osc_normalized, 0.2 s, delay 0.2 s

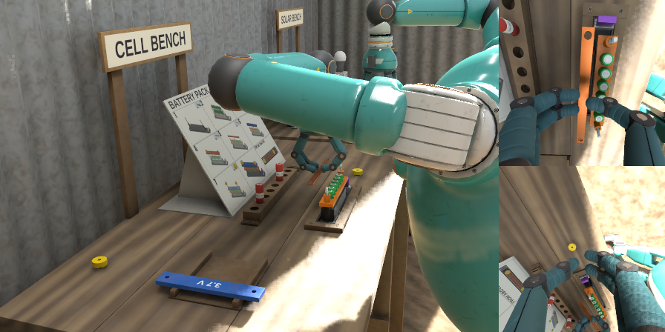R 380 -343 1043, 0 0 -100, -99 11 0, 8, tips 0 -13 146, 12 12 147, -12 12 147. L 396 -59 942, 0 0 -100, -96 -27 0, 7, tips 0 14 130, 12 -11 130, -12 -11 131. Base. Camera -141 905 1322, 58 -76 -31, -80 -59 -4

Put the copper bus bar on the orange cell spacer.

[0.000, 0.000, 0.000, 0.000, 0.000, 0.000, 0.87, 0.000, 0.000, 0.000, 0.000, 0.000, 0.000, 0.000, 0.000, 0.000, -0.095, -0.027, -0.002, 0.018, -0.072, 0.000, 1.00, 0.000, 0.000, 0.000, 0.000, 0.000, 0.000, 0.000, 0.000, 0.000, 0.000, 0.000, 0.000]
